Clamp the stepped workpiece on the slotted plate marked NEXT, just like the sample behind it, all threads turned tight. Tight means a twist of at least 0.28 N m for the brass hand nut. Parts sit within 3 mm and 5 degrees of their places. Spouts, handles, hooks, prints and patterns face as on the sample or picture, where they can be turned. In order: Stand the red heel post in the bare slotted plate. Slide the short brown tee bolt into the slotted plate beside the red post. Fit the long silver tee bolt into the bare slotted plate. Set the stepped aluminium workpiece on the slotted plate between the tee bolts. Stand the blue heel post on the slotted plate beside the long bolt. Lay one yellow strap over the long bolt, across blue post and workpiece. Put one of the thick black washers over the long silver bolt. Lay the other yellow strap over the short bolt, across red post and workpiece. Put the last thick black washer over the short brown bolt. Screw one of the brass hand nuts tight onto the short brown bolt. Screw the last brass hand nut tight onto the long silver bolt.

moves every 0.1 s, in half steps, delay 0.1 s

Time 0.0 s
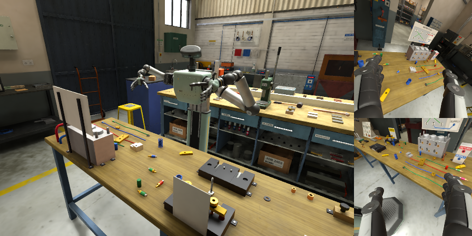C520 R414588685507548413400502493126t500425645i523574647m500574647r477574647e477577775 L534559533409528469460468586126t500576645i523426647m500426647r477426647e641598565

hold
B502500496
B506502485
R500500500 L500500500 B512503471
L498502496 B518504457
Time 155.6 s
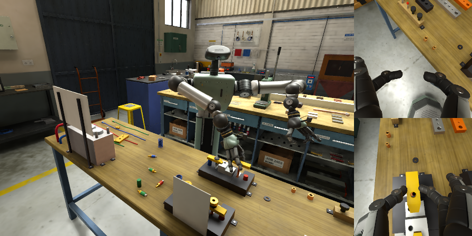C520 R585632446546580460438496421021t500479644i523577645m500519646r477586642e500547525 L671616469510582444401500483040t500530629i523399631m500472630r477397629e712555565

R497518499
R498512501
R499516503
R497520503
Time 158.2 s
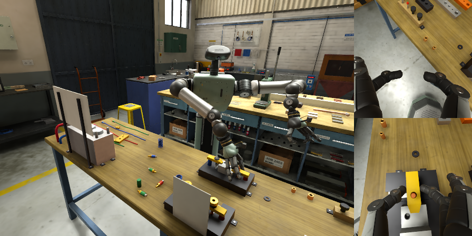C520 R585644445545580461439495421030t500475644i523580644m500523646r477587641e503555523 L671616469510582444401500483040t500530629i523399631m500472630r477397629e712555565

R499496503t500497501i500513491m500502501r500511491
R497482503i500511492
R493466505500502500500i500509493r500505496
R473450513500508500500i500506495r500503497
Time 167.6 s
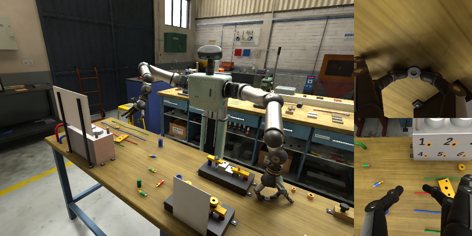C520 R432616540470582451415500552041t500470645i523600631m500528647r477603629e433537644 L610662418500600500400500500023t500523630i523400632m500482631r477397629e631563485

Lt500496498i500505504m500506497r500506505
Li500505504r500506505
Li500503502r500506505
Li500503502r500506505
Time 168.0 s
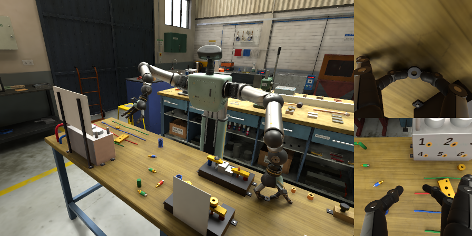C520 R432616540470582451415500552041t500470645i523600631m500528647r477603629e433537644 L610662418500600500400500500023t500524629i523405636m500483631r477403634e631563485

Lr500504503
L499498503
L499494503501500502500
L499486503
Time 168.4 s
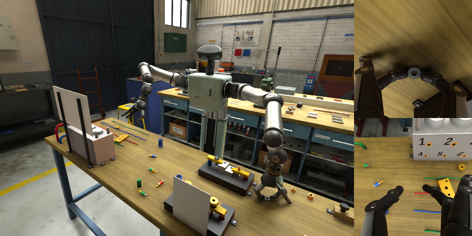C520 R432616540470582451415500552041t500470645i523600631m500528647r477603629e433537644 L610662418501600500400501500023t500524629i523408638m500483631r477407637e631563485

L499478503
L500472504
L496456510498500501500
L487436516494502500500
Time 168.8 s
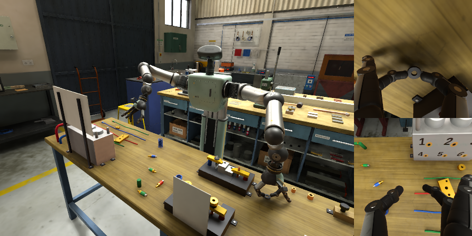C520 R432616540470582451415500552041t500470645i523600631m500528647r477603629e433537644 L610658418500600500400500500023t500524629i523412640m500483631r477408638e631561485

L474426532487508501500
L459424549481512501500
L449424555480514499500
L445430557485514500500
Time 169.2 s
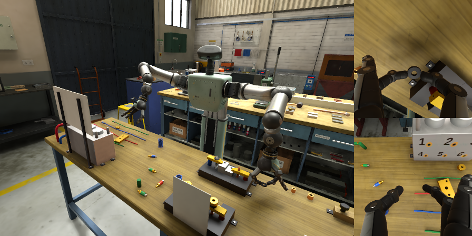C520 R432616540470582451415500552041t500470645i523600631m500528647r477603629e433537644 L604643424499600490400500506023t500524629i523412641m500483631r477408638e645554490

L439444562497516499500
L434460566510518498500e473472492
L440480559518516497500e453464485
L451490548520512496500e448468484
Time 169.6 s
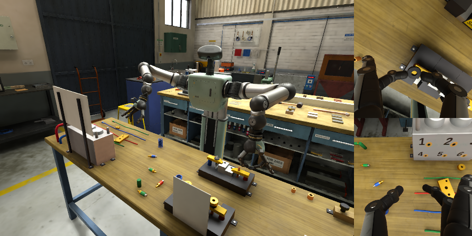C520 R432616540470582451415500552041t500470645i523600631m500528647r477603629e433537644 L591631437499599487402501518023t500524629i523412641m500483631r477408638e648549492

L467500535516510498500e455480486
L481508523513506499500e472496490
L491512515
L496512506
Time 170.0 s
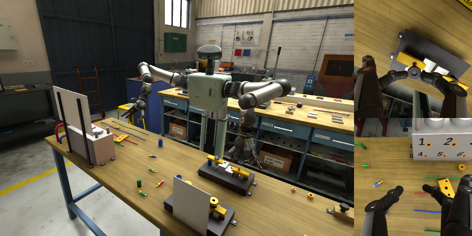C520 R432616540470582451415500552041t500470645i523600631m500528647r477603629e433537644 L583631445500600499403501525023t500524629i523412641m500483631r477408638e640545490

L499508503
L501504502
hold
hold
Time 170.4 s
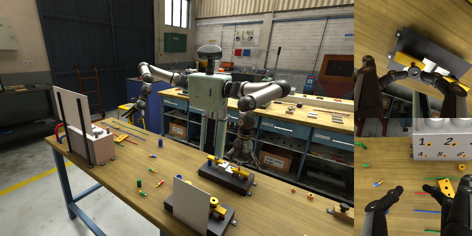C520 R432616540470582451415500552041t500470645i523600631m500528647r477603629e433537644 L583633445500600500403500525023t500524629i523412641m500483631r477408638e639546490

hold
L503510503
L505520502
L505520502
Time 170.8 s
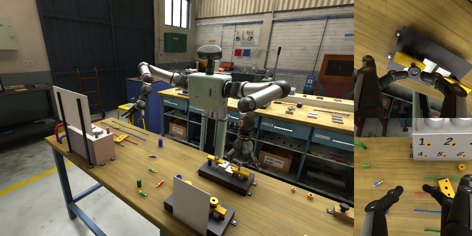C520 R432616540470582451415500552041t500470645i523600631m500528647r477603629e433537644 L583634445500600500403500525023t500524629i523412641m500483631r477408638e639546489

L503516501
L502518504
L501518502
L501516502
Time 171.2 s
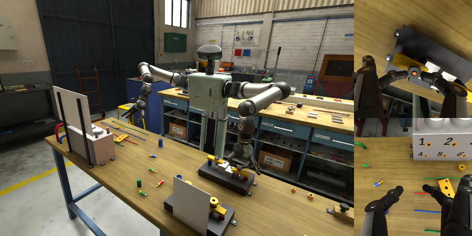C520 R432616540470582451415500552041t500470645i523600631m500528647r477603629e433537644 L584640445500600500403500525023t500524629i523412641m500483631r477408638e639548489

L501512502
L501506502
hold
hold
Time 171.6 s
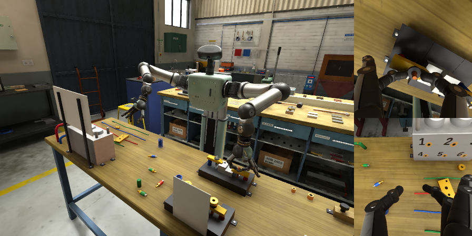C520 R432616540470582451415500552041t500470645i523600631m500528647r477603629e433537644 L583642445500600500403500525023t500524629i523412641m500483631r477408638e639549489

R491504515500506500500t500498500m500502500 Lt500497499i500498498m500505498
R482510529499514498500t500496500m500504500 Lt500499500i500499499m500502500
R467516546501522497500 Lt500501500i500499500m500499500
R455520559500530496500
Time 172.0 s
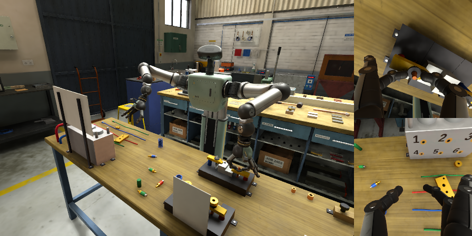C520 R429617544467582453419501558045t500468645i523600631m500531647r477603629e433538646 L583642445500600500403500525023t500524629i523414642m500483631r477408638e639549489

R450524568500534496500e494534533 Lt500502500m500498500
R447528571502534495500 Lt500503500i500493495m500494500r500496497
R445528572501536493500 Lt500506500i500490492m500491500r500494495
R447526571501536493500 Lt500506500i500490493m500492500r500495496
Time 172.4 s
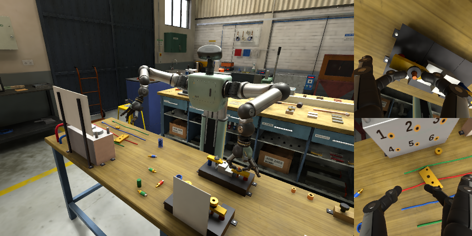C520 R417623558460584463436503577048t500466645i523600631m500532647r477603629e432544654 L583642445500600500403500525029t500526629i523409639m500479631r477407637e639549489

R449526571503534490500 Lt500503500i500491493r500496497
R448526569504534488500 Li500494495r500495496
R450524568505534487500 Li500496497r500496497
R449524566505534485500 Lr500496496
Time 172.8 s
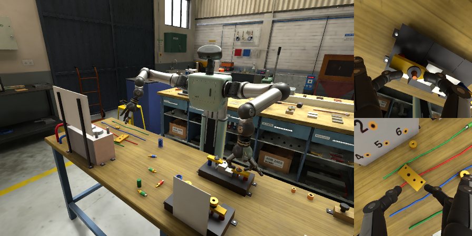C520 R406629574459588476459506591048t500466645i523600631m500532647r477603629e433550662 L583642445500600500403500525039t500530629i523399631m500473631r477403634e639549489

R450522563504532483500e503504512 Lr500496496
R454522562503530481500 L501496502500502500500
R456520561504530479500 L497484503498502501500i500498498r500495496
R455522559504528479500 L490470506494504502500i500498498
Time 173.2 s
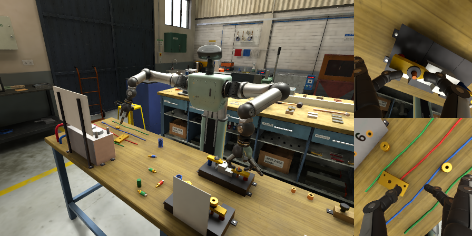C520 R395635588468594488483507598048t500466645i523600631m500532647r477603629e433552666 L583642445500600500403500526039t500530629i523399631m500472631r477402634e639549489

R455520555504528479500 L475464508488508507500r500497498
R456520557504528477500 L460462512480512510500r500497497
R458518556503526475500 L451460513475514512500
R459518553502526478500 L447460513473516513500
